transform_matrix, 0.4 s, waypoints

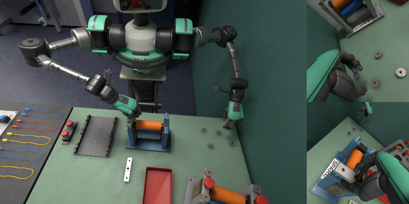R 372 -23 249, 0 -1 -100, 0 100 -1, 19, tips 16 32 123, 23 66 125, 6 66 124, -10 43 55, -22 42 51. L 306 472 117, 0 0 -100, -100 3 0, 33, tips 15 -23 125, 24 -70 126, 7 -71 125, -10 -41 66, -21 -39 60. Base. Camera 775 98 849, -62 -3 -78, -6 100 1
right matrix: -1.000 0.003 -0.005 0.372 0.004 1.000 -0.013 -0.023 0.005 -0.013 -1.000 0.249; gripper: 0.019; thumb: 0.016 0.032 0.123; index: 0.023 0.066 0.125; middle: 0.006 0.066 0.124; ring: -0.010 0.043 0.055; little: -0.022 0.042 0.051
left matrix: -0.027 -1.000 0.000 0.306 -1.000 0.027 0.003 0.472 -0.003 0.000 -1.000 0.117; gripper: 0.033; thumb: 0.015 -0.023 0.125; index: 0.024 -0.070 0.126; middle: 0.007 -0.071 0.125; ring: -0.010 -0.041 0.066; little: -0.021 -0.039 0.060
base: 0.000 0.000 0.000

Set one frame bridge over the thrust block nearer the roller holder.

right matrix: -1.000 0.004 0.014 0.372 0.004 1.000 -0.006 -0.025 -0.014 -0.006 -1.000 0.248; gripper: 0.005; thumb: 0.016 0.048 0.118; index: 0.022 0.058 0.122; middle: 0.006 0.057 0.121
left matrix: -0.030 -1.000 -0.002 0.306 -1.000 0.030 0.002 0.472 -0.002 0.002 -1.000 0.117; index: 0.024 -0.071 0.126; little: -0.021 -0.039 0.059
